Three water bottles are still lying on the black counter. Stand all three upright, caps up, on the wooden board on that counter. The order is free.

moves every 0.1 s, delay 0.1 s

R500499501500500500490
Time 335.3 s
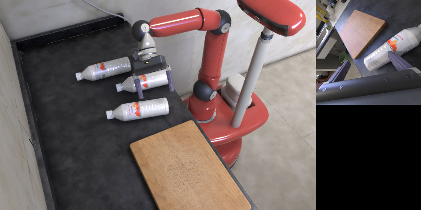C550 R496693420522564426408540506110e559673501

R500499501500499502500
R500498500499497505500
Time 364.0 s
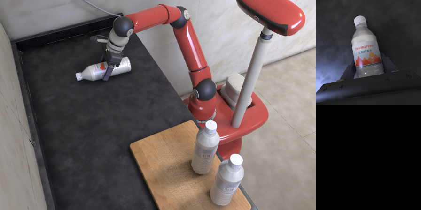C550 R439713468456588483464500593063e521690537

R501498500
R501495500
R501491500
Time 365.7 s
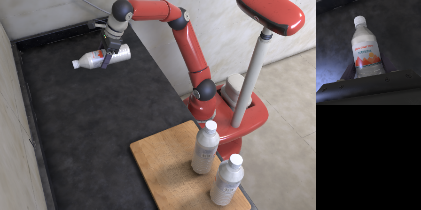C550 R440695466455588483464500593064e520687529

R525475472495499512500
R527477470493499515500
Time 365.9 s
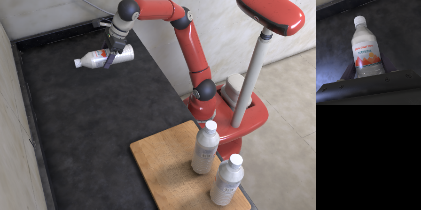C550 R444690461450584481464500593064e523685528

R528479468492499517500e521497510
R529481467492499518500e519498509
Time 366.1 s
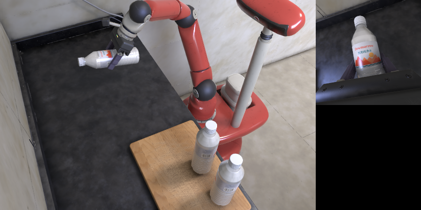C550 R450686454441577476463501593064e528684529

R529484466492499518500e518499507
R530486466492499518500e518498504
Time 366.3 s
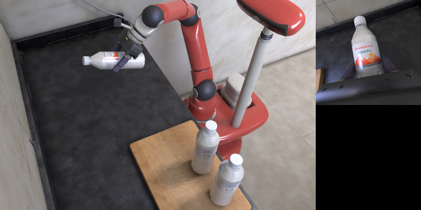C550 R455682447431567472463501593064e532683531

R530487467493499518500e517497502
R530488467493499518500e516495499
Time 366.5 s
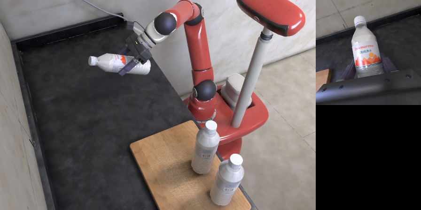C550 R461680440423556468462501593064e536683532

R531490466492499517500e516495496
R531490466492499517500e515494493
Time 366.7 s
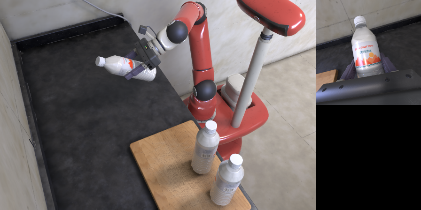C550 R467678433417544465462501592064e539682532

R531491467492499518500e514494490
R531491467492499518500e513493487
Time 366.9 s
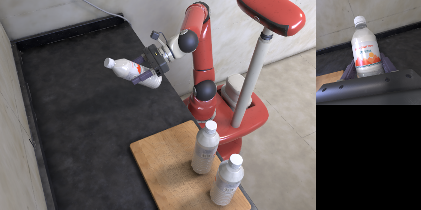C550 R474676426413531462461502592064e543681531

R532492468492499518500e512492483
R532492467493499518500e511491479
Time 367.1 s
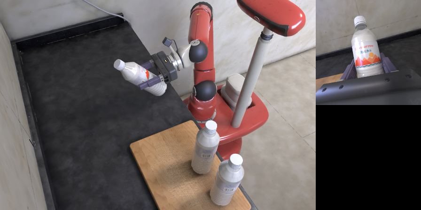C550 R480675419410517460460502592064e546679528

R532493468493499518500e510491475
R532494468492499518500e509491471
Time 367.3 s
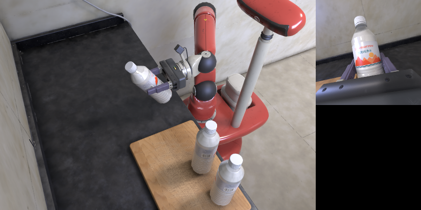C550 R487674412409504459459501591064e548677524

R532494468492499518500e508491467
R532495468492499518500e508492462
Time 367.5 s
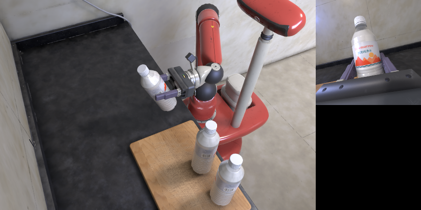C550 R493673405409489459459501591064e550676518

R533496468492499518500e508493458
R533498468493499517500
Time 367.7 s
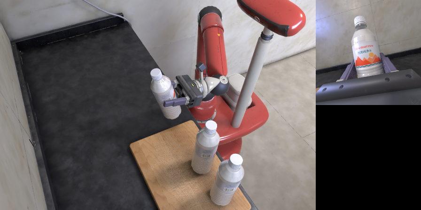C550 R500672398412476459458501591064e551674511

R534501467493499516500
R533505468494500514500
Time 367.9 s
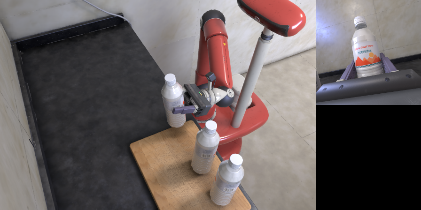C550 R507672391416464460457500590064e553673502

R526512475496500509500
R515517485
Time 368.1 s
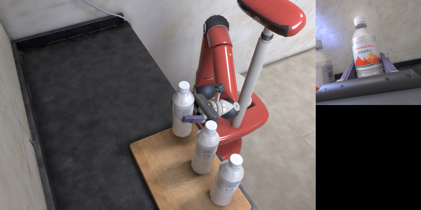C550 R514674385420454462457500590064e555672492

R506516495
R502512499
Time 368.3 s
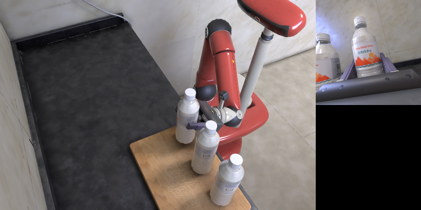C550 R516678382420453462457500590064e557673486

R500507501
R500504501
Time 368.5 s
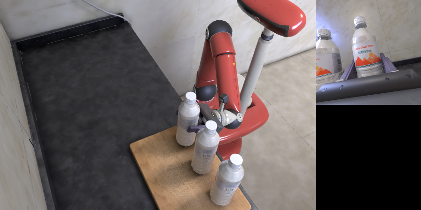C550 R517681382420453462457500590064e557673484

hold
hold
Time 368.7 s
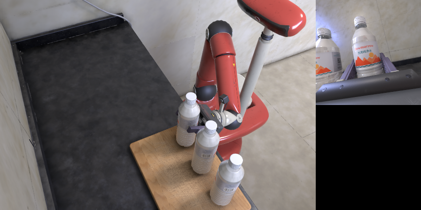C550 R517681382421453462457500590064e557673484

R499502501500500500526
R499501501
R500501501
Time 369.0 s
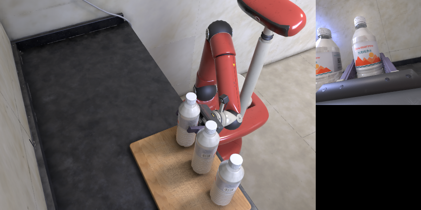C550 R517681382421452462457500590066e557673484

R502499501500500500511
R505499503
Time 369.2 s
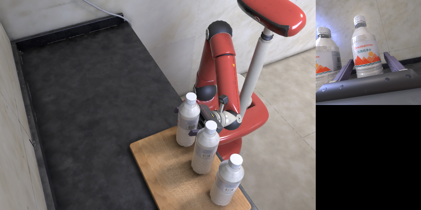C550 R517681382421452462457500590090e557673483

R510499506500500500508
R521496511
